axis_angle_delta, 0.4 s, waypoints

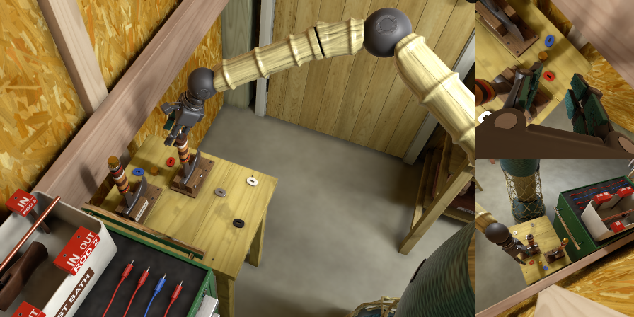R 969 19 144, 30 34 -89, 73 -68 -1, 49. Camera 285 525 1215, 36 -43 -82, -76 -65 0

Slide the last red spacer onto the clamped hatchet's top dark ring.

position: 1.8 3.3 -10.8; rotation: -0.15 0.08 0.99 7.4
